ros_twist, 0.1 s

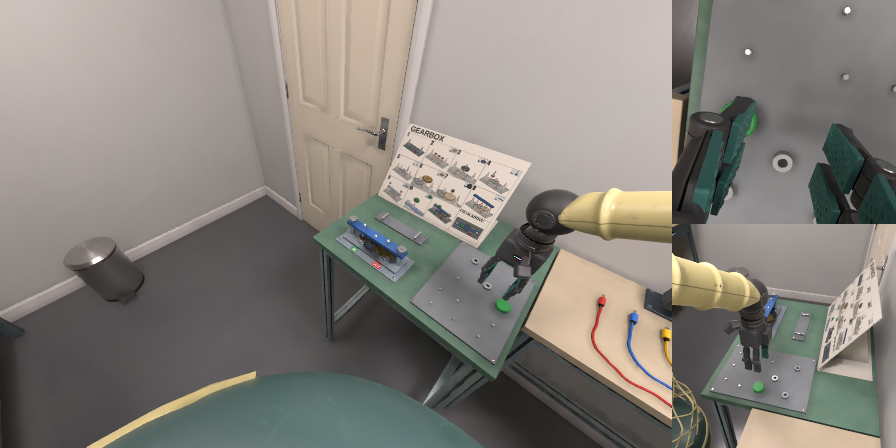R 653 -40 98, 0 1 -100, 18 98 1, 50. Camera 114 51 641, 57 45 -69, 63 -78 0

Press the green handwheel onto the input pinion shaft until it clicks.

twist: {linear: {x: 0.024, y: -0.124, z: -0.114}, angular: {x: -0.02, y: -0.04, z: 0.61}}
gripper: {position: 0.050}
